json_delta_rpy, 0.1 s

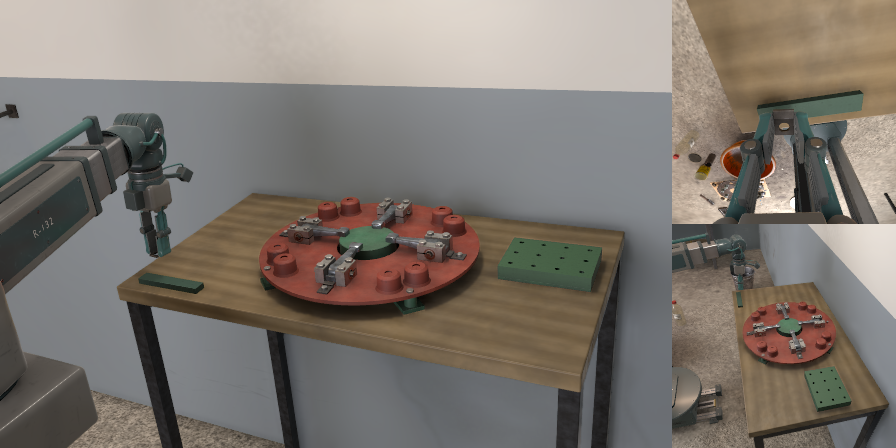R 572 116 892, -5 1 -100, -12 -99 0, 20. Camera -374 -805 1468, 80 44 -41, 44 -89 -9

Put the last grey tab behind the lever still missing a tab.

{"arm": {"position": {"x": 19.7, "y": -20.1, "z": 1.6}, "rotation": {"roll": -0.1, "pitch": 0.1, "yaw": -9.7}, "grip": 0.10}}
